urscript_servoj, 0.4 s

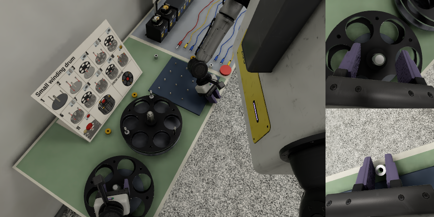R joints -21 51 -48 98 70 -59 58, 21 -277 24, -53 42 -74, 62 78 0, 21. L joints 5 27 -30 94 66 -60 116, 407 128 126, 12 -70 -71, -99 -17 0, 65. Torso joints 563. Base. Camera 243 225 880, 1 -46 -89, -100 -1 -1
servoj([-0.3596, 0.8974, -0.8392, 1.7133, 1.2155, -1.0323, 1.0075]) # right
rq_move(198) # right
servoj([0.0897, 0.4772, -0.5307, 1.6471, 1.1453, -1.0430, 2.0252]) # left
rq_move(80) # left
set_torso([0.563])
set_base([0.000, 0.000, 0.0000])

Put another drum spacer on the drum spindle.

servoj([-0.3646, 0.9108, -0.8361, 1.7410, 1.2127, -1.0360, 1.0255]) # right
rq_move(254) # right
set_base([0.000, 0.000, -0.0004])
